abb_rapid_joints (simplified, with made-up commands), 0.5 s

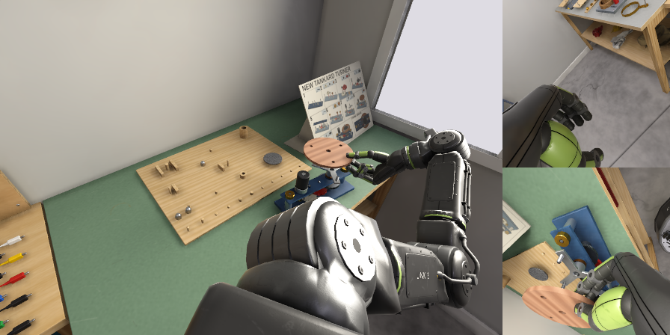R joints -48 26 109 73 92 -101 111, -30 -697 161, 98 -18 -4, -2 8 -100, 1, tips 15 37 124, 26 53 126, 7 54 125, -10 40 61, -21 40 55. L joints -47 58 92 132 68 -109 41, 221 533 284, 1 0 -100, -71 -71 -1, 41, tips 15 -19 124, 21 -75 125, 4 -75 125, -13 -75 121, -28 -76 109. Torso joints 466. Base. Head -70 40. Camera 46 -80 595, 26 -72 -64, -94 -34 0
T_ROB_R: MoveAbsJ [-48.0,26.2,109.0,73.3,92.2,-101.0,110.9], v10, fine, tool0;
T_ROB_R: g_MoveTo 1.2;
T_ROB_R: Set_thumb [15.0,37.3,124.2];
T_ROB_R: Set_index [25.5,52.6,125.6];
T_ROB_R: Set_middle [6.6,54.4,124.9];
T_ROB_R: Set_ring [-9.9,40.4,61.4];
T_ROB_R: Set_little [-20.9,40.3,55.2];
T_ROB_L: MoveAbsJ [-47.5,58.5,92.4,131.6,67.7,-108.7,41.0], v10, fine, tool0;
T_ROB_L: g_MoveTo 40.5;
T_ROB_L: Set_thumb [15.2,-19.1,124.1];
T_ROB_L: Set_index [20.8,-74.6,125.2];
T_ROB_L: Set_middle [3.9,-74.7,124.7];
T_ROB_L: Set_ring [-12.7,-74.8,121.4];
T_ROB_L: Set_little [-28.0,-76.5,109.0];
Set_torso [465.9];
Set_base [0.0,0.0,0.0];
Set_head [-69.9,40.0];

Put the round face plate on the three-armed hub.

T_ROB_R: MoveAbsJ [-48.2,26.1,108.3,66.6,91.2,-100.4,104.6], v80, fine, tool0;
T_ROB_R: g_MoveTo 0.0;
T_ROB_R: Set_thumb [21.7,71.6,106.0];
T_ROB_R: Set_index [18.9,34.7,116.9];
T_ROB_R: Set_middle [5.2,38.0,115.1];
T_ROB_R: Set_ring [-10.0,40.4,61.6];
T_ROB_R: Set_little [-20.4,40.3,55.1];
T_ROB_L: MoveAbsJ [-47.5,58.5,92.4,131.6,67.6,-108.7,41.0], v10, fine, tool0;
T_ROB_L: g_MoveTo 40.4;
T_ROB_L: Set_thumb [15.2,-19.2,124.1];
T_ROB_L: Set_index [21.1,-74.8,125.0];
T_ROB_L: Set_ring [-12.5,-74.6,121.1];
T_ROB_L: Set_little [-27.9,-76.5,109.0];
